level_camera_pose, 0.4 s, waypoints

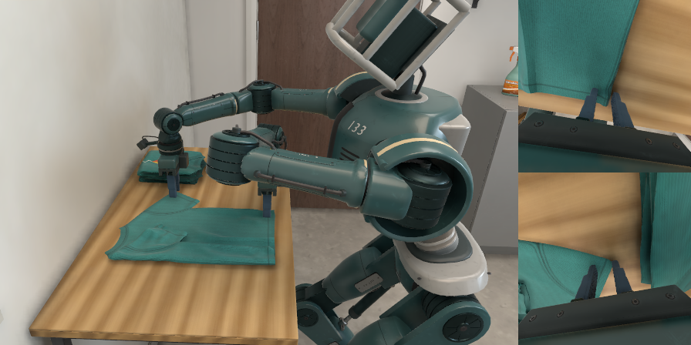R -236 595 1038, 0 100 -1, 4 1 100, 27. L 28 595 941, 0 100 0, 4 0 100, 26. Base. Camera 1373, 1 46 89, 100 -1 0
R441649509500600499504501600027 L507649485500600500504500600026 B500500500

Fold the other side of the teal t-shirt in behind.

R441650510 L507650485
